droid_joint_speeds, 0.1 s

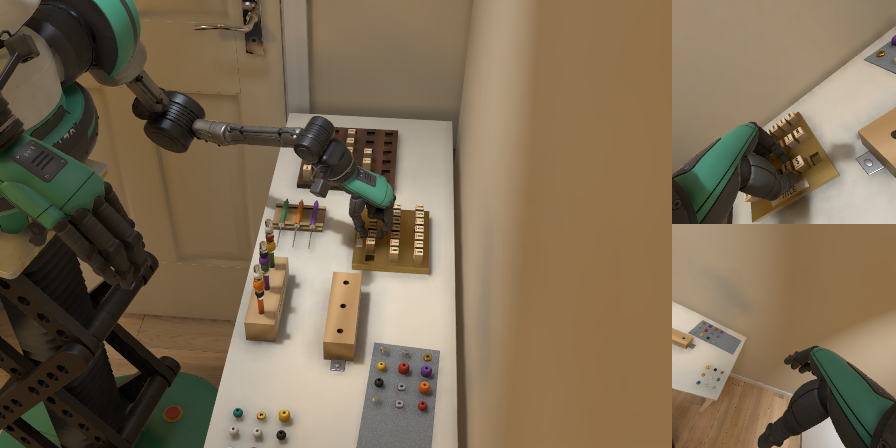R joints 98 79 -45 121 -88 104 -140, 367 -307 479, -1 0 -100, 100 0 -1, 96, tips 15 -12 123, 21 106 124, 4 106 125, -13 107 122, -28 104 102. L joints 12 23 -9 105 8 -75 28, 513 271 43, 0 0 -100, -97 -23 0, 6, tips 15 -33 125, 16 -62 126, 7 -45 63, -10 -42 56, -22 -41 51. Torso joints 305. Base. Camera 795 -789 1036, -24 71 -66, 95 31 0

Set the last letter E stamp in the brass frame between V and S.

[0.00, 0.00, 0.00, 0.00, 0.00, 0.00, 0.00, 0.00, 0.000, 0.000, 0.000, 0.000, 0.000, 0.000, 0.000, 0.000, 0.000, 0.000, 0.000, 0.000, 0.000, 0.000, 0.000, 0.00, 0.00, 0.00, 0.00, 0.00, 0.00, 0.00, 0.90, -0.001, 0.019, -0.005, 0.000, -0.015, -0.005, 0.000, 0.010, 0.015, 0.000, 0.000, 0.000, -0.002, 0.000, 0.010, 0.000, 0.000, 0.000, 0.00]
